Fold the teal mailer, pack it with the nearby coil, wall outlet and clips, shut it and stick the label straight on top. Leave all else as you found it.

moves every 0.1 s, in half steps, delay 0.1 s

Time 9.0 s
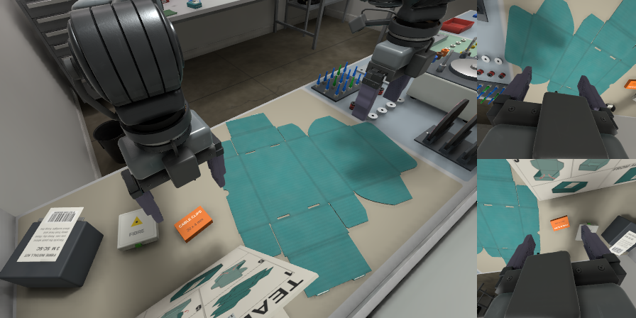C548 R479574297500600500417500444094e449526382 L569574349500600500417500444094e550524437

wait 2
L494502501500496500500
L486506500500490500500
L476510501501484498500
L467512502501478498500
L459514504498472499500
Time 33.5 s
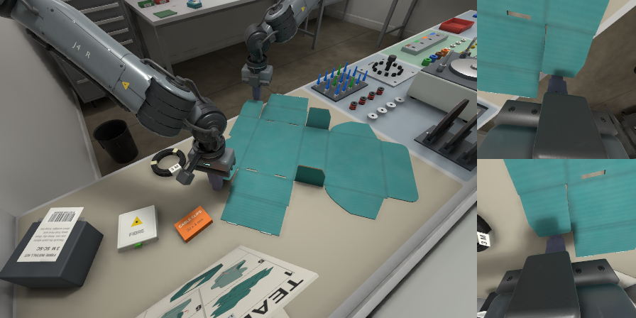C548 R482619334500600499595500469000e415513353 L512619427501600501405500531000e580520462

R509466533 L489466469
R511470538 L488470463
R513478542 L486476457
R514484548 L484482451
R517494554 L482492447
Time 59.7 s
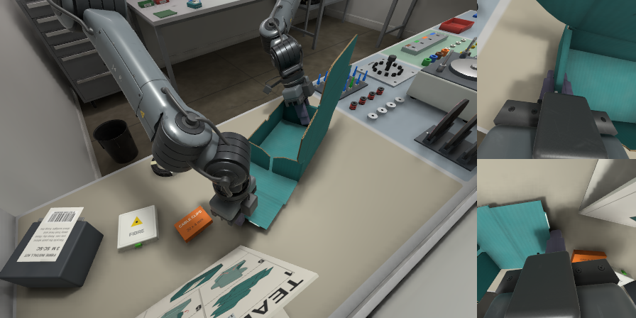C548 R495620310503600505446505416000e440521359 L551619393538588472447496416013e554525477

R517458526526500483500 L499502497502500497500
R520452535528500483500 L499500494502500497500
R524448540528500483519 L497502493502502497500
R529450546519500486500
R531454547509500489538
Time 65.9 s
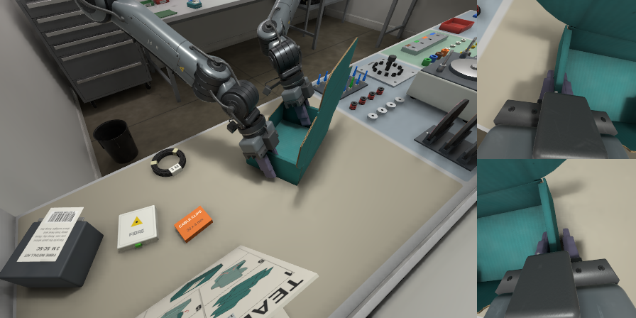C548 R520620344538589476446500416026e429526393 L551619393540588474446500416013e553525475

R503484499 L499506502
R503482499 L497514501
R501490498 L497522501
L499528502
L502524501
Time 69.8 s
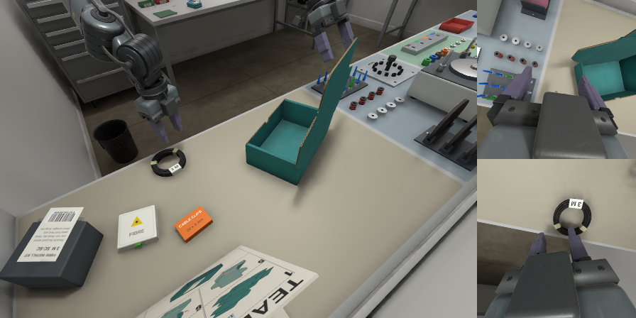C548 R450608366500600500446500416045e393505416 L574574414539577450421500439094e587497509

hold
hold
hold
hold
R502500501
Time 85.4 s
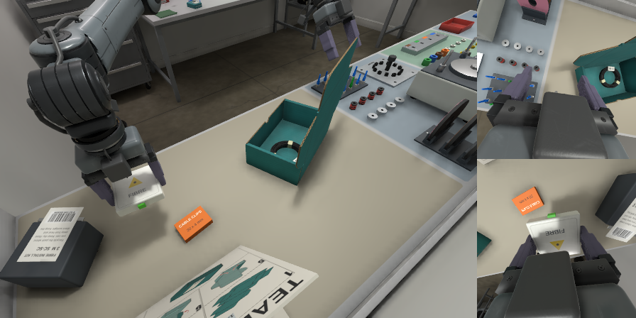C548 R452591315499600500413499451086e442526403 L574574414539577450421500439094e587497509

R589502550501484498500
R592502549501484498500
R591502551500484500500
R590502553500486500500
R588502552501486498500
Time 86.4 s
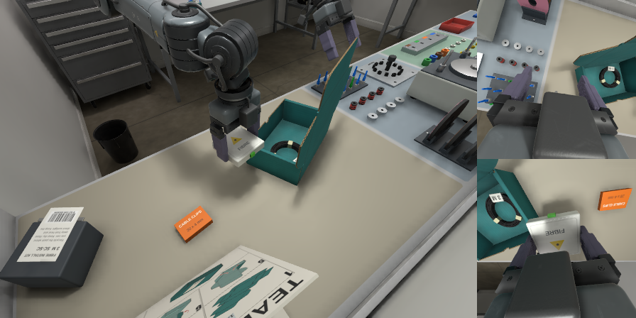C548 R502592344499600500431499427086e432526399 L574574414539577450421500439094e587497509

R589502550501484498500
R589502550501484498500
R588506552501484498500
R580524546500486500500
R565540536500486500500
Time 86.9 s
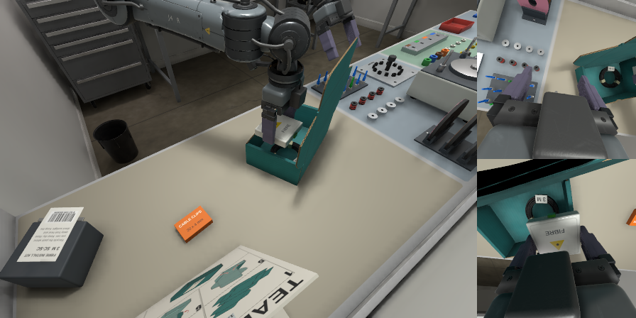C548 R526595358499600500443500418086e443527389 L574574414539577450421500439094e587497509

R535530519
R510510507
R499500502
hold
R500504500
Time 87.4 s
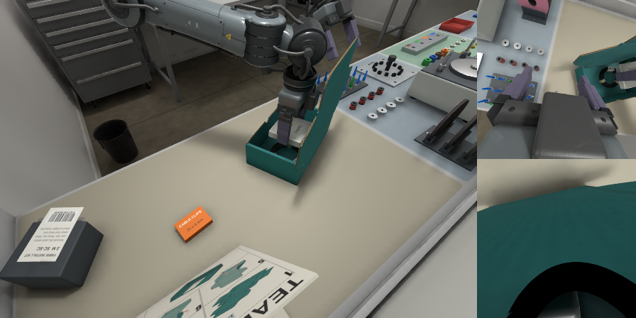C548 R530599361500600500446500416086e446527387 L574574414539577450421500439094e587497509

R500530500
R500558500
R501570498
R501566498
R500550500499500497497
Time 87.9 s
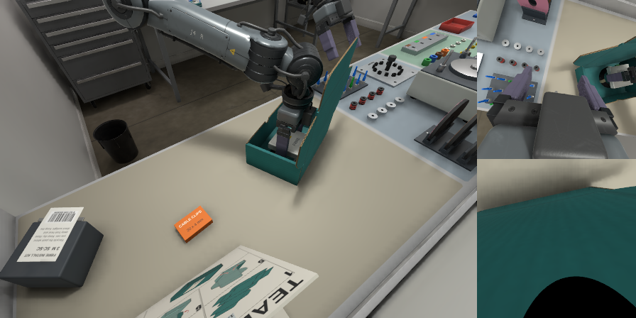C548 R531613360499600500446500416086e450526383 L574574414539577450421500439094e587497509

R499530502498498499509
R497514501500500500500
hold
R500500500500500500500
hold
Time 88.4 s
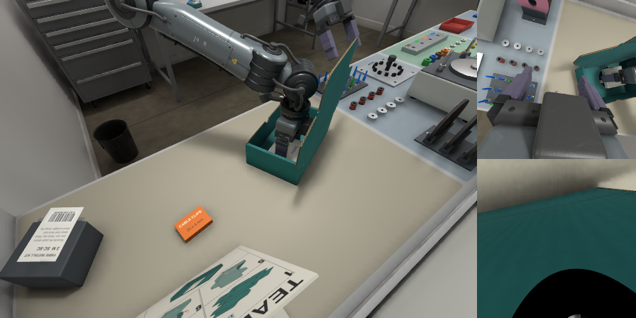C548 R530617361500600500446500416086e451526382 L574574414539577450421500439094e587497509

hold
hold
hold
R500456500
R500410500500498500497
R497398498500492500500
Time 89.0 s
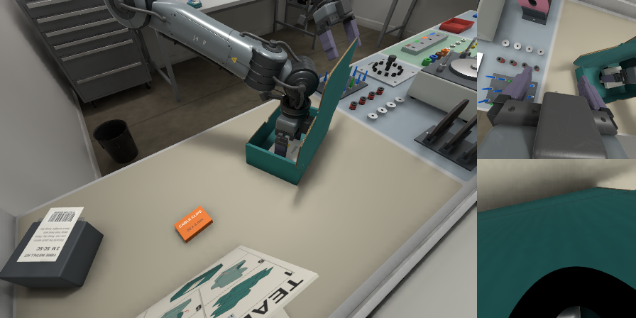C548 R531610360500600500446500416094e447527384 L574574414539577450421500439094e587497509

R491406492500482500497
R472424474500472500500
R450448457502468501500
R435472447502464501497
R431492442499464502500
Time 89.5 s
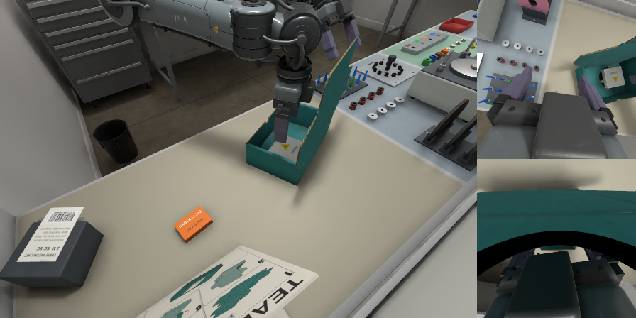C548 R522590353500600500467501406088e442527392 L574574414539577450421500439094e587497509

R427502440499464502497
R427502437500464500500
R429502441500464500497
R429502441500464500500
R428502438499466502497
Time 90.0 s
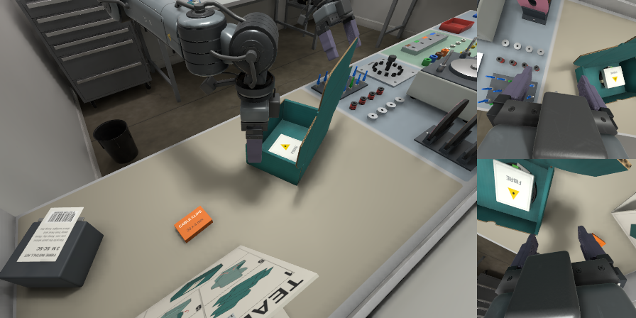C548 R502590337500600500501500400082e440527396 L574574414539577450421500439094e587497509

R428502438499466502500
R428500438500464500497
R428500438500464500500
R429504441499464502497
R431508442499464502500e493500452
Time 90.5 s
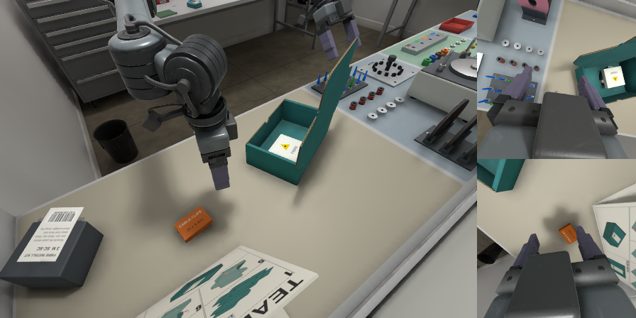C548 R482590319500600500535500406073e443527391 L574574414539577450421500439094e587497509

R439528447500464500497
R452552456500466500500
R471576476500468500500
R487584491500474500500
R496554499500484500500
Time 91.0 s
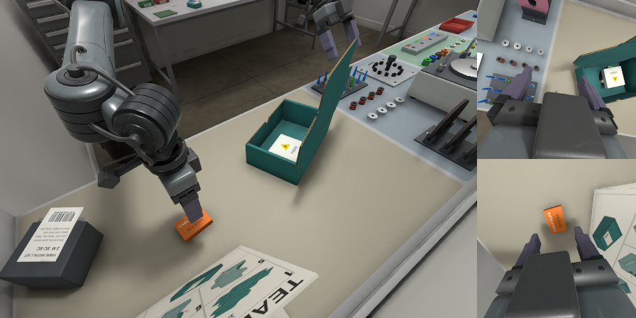C548 R469604308500600501564501423070e425523373 L574574414539577450421500439094e587497509

R501518503
R503502502498500499497
R502500501498502499497
hold
R500500500500500500500
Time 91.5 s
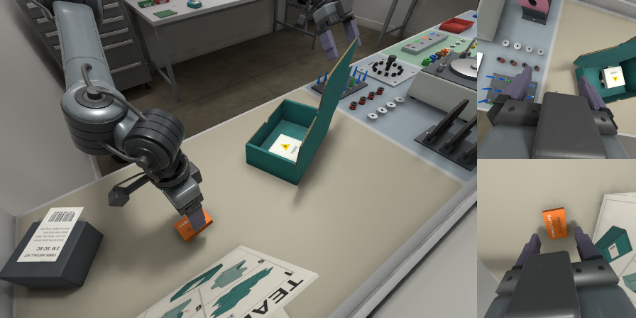C548 R469609308500600500567500425070e424523372 L574574414539577450421500439094e587497509

hold
hold
hold
R501528503500502500500
R502552504500504500500
R501552503
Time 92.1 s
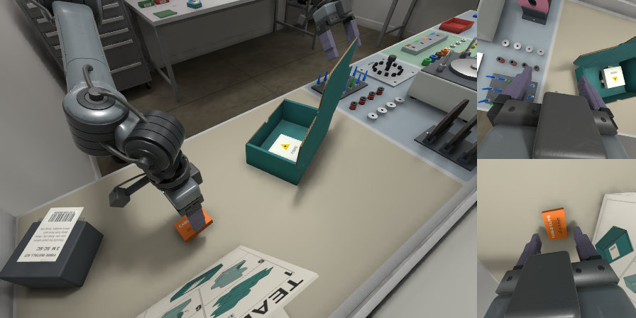C548 R469613309500600500566500425067e423522371 L574574414539577450421500439094e587497509

R500542500
R500532500
R500524500
R501512498
hold
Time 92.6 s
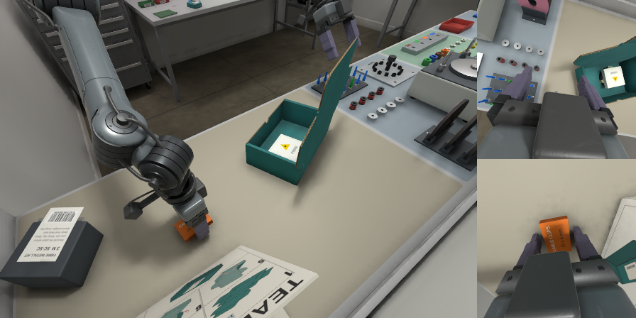C548 R469623309500600500565500424067e425522367 L574574414539577450421500439094e587497509

hold
R499500502500500500497
hold
hold
R500500500500500500497
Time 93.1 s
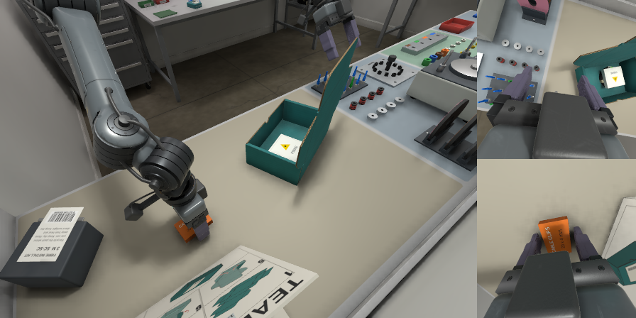C548 R469623309500600500565500424064e424522368 L574574414539577450421500439094e587497509

hold
R500500500500500500497
hold
R500500500500500500497
hold
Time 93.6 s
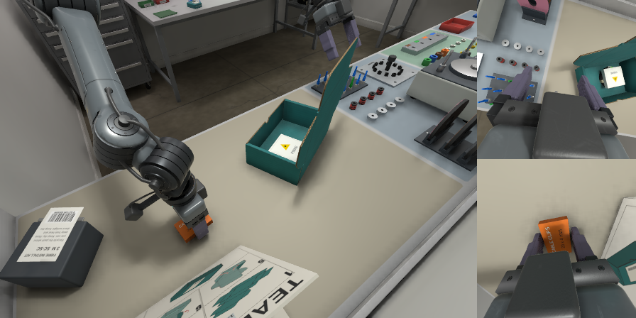C548 R469623309500600500565500424055e424522368 L574574414539577450421500439094e587497509

R500500500500500500497
hold
R500500500500500500497
hold
R500500500500500500497
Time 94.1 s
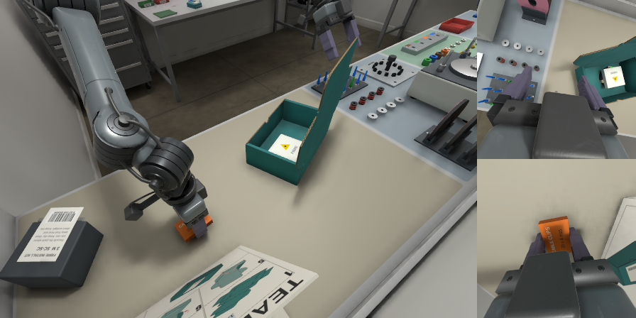C548 R469623309500600500565500424049e424522368 L574574414539577450421500439094e587497509

hold
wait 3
R502454501500504500500e497506522
R503406499500510500500e500510543
R502392501500514500500e522516550
R506396506500518500500
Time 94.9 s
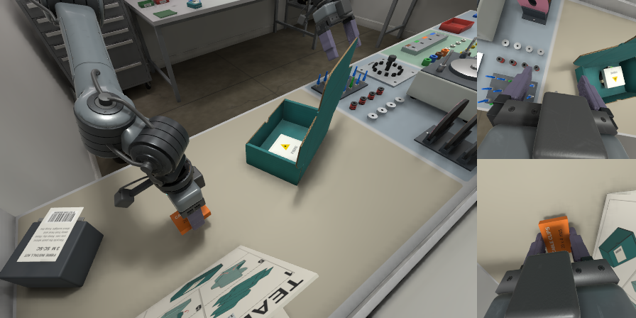C548 R470606309500600500561499420049e426524375 L574574414539577450421500439094e587497509

R526410527502520501500
R547432545502518501500
R564462562502518501500
R572488572501520503500
R574500576499520502500
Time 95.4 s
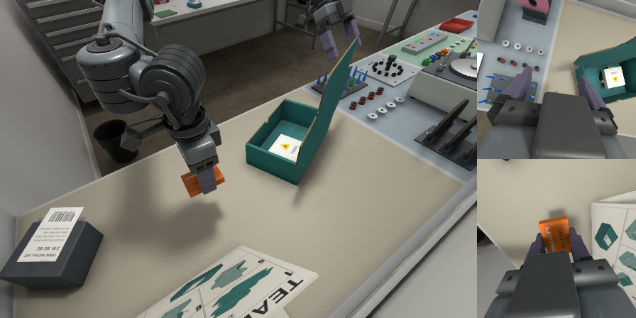C548 R483591322500600500545500411049e441527391 L574574414539577450421500439094e587497509

R577502575500518500500
R579502577501518498500
R580502575501518498500
R575502574500518500500
R577500575500518500500
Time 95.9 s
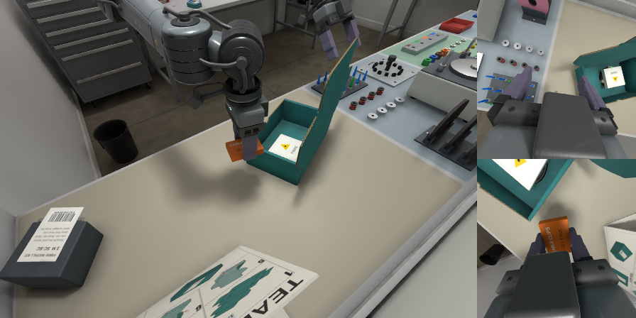C548 R505592343499600500528500404049e437527393 L574574414539577450421500439094e587497509

R578502574501518498500
R578502574501518498500
R575502574500518500500
R577500575501518498500
R578502574501518498500
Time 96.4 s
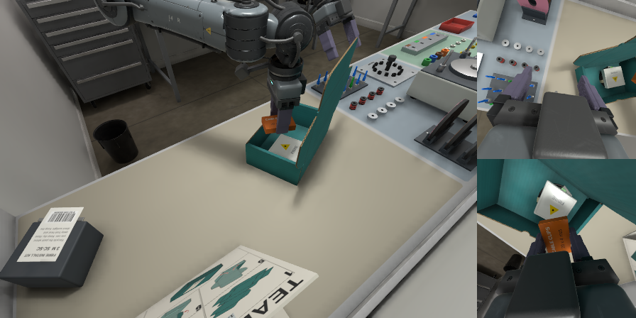C548 R526592364500600500511500401049e443527389 L574574414539577450421500439094e587498509

R577506573500518500500
R568524567500518500500
R557542555501518498500
R532530531
R509510508
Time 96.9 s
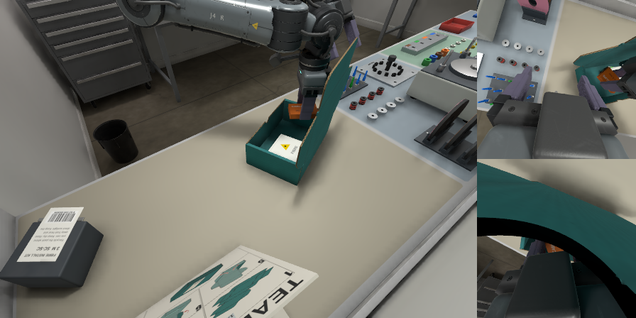C548 R543599380500600500496500400049e455526384 L574574414539577450421501439094e587498509

R498500499500500500500
R497500501
hold
R500500500
hold
R500520500
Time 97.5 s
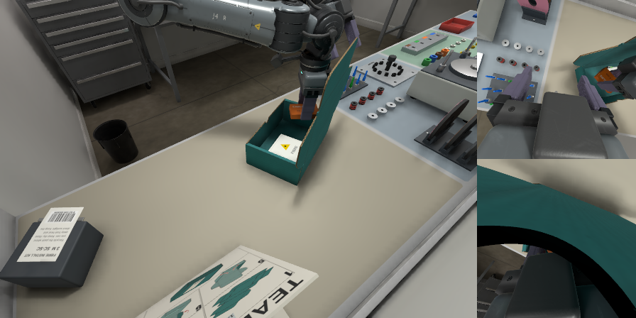C548 R543599380500600500495500400049e455526384 L574574414539577450421500439094e587497509

R502558501
R500584500
R501588498
R500572500
R500546500
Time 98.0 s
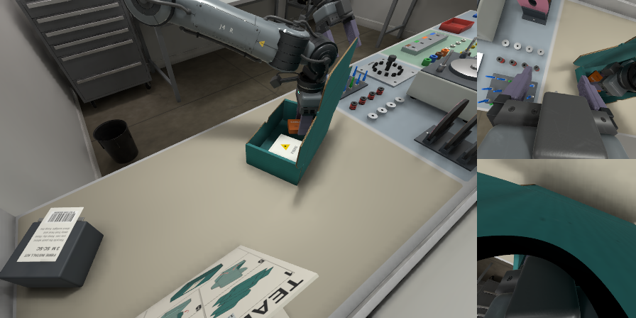C548 R543617380499600500496500400049e462525380 L574574414539577450421500439094e587497509

R500524500501500498515
hold
hold
hold
hold
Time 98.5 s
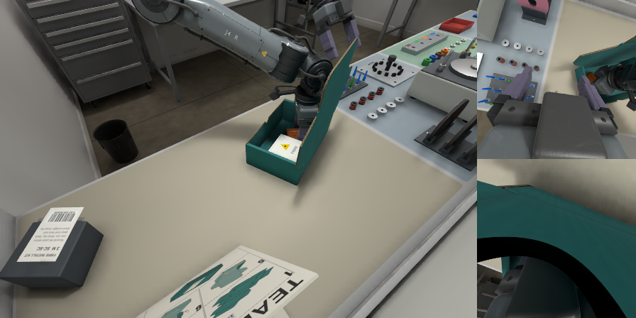C548 R543622380500600500496500400064e463524380 L574574414539577450421500439094e587497509

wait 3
R500460500 L494500491
R500418500 L489500481
R498404499 L485500476
R498404499499502497530 L487500479
R495406489499504487500 L486500481
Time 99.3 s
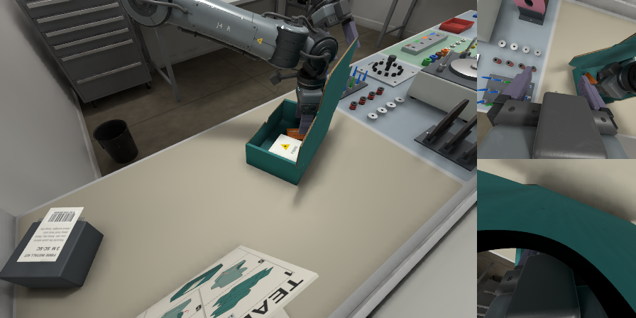C548 R543605380501600500495500400064e455526384 L572574410539577450421500439094e583502507

R485414476497506476500 L486500478
R469436453494506472500 L484500477
R461456436496506471500 L486500478e489518483
R456468425496508471500 L487500479
R453474423497508472500 L488500478
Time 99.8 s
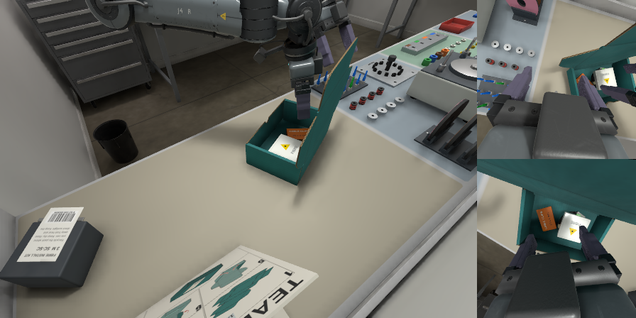C548 R536586368524597496489499401094e432526385 L568574404539577450421500439094e579507502

R451478422497506472500e423486507 L486500478
R453478423496506471500e428482500 L486500478
R453476418496508471500 L486500478
R458476419496508471500 L487500479
R485476418497508469500 L487500479
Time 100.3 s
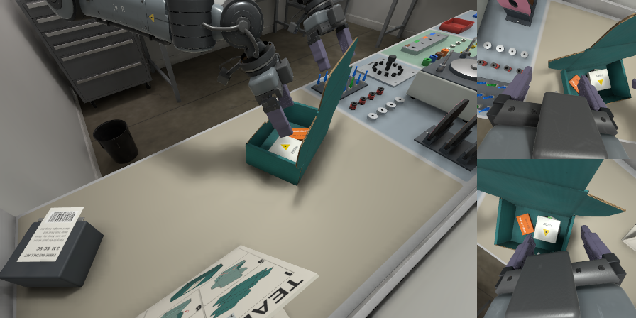C548 R523579346549586490482499402094e414521386 L564574398539577450421500439094e573513498

R511478423496506471500 L487500479
R515486452497504483500
R506494484499502494500 L499500497
hold
L500500500
